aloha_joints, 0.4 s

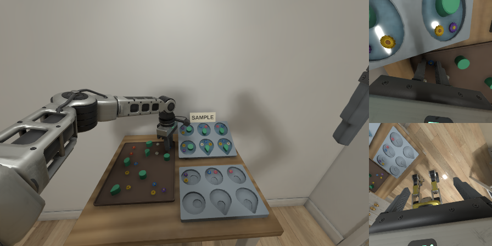R joints 140 37 -102 102 -47 101 -115, 344 -138 334, 0 0 -100, 0 -100 0, 110. L joints 93 43 -108 65 99 -76 -64, 552 334 19, 0 0 -100, -99 -11 0, 23. Torso joints 332. Base. Camera 121 40 431, 78 39 -49, 44 -90 0
[1.624, 0.753, -1.886, 1.126, 1.728, -1.333, -1.116, 0.21, 2.451, 0.647, -1.776, 1.783, -0.821, 1.759, -2.007, 1.00, 0.332, 0.000, 0.000, 0.000]

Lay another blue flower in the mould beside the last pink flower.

[1.624, 0.753, -1.885, 1.127, 1.728, -1.334, -1.116, 0.10, 2.451, 0.647, -1.777, 1.783, -0.821, 1.759, -2.007, 1.00, 0.332, 0.000, 0.000, 0.000]
